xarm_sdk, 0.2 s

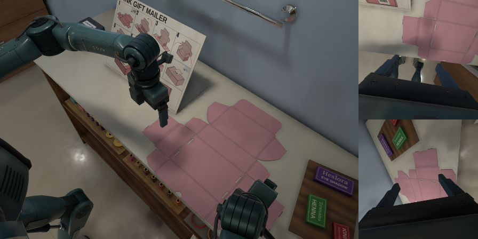R 532 -382 162, 53 8 -84, -83 -13 -54, 100. L 484 -27 197, 1 -1 -100, 5 -100 1, 96. Base. Camera 265 -432 771, 37 47 -80, 78 -62 0
right.set_servo_cartesian([531.5, -382.5, 162.3, -147.5, -0.3, -81.4])
right.set_gripper_position(774)
left.set_servo_cartesian([483.6, -27.3, 197.1, 179.6, -0.6, 2.9])
left.set_gripper_position(740)
base.move(0.0, 0.0, 0.0)

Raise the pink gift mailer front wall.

right.set_servo_cartesian([573.5, -382.6, 147.3, -147.5, -0.3, -81.4])
right.set_gripper_position(465)
left.set_servo_cartesian([503.8, -21.6, 185.0, 176.7, -2.6, 15.4])
left.set_gripper_position(431)
base.move(-0.1, 0.2, 0.0)
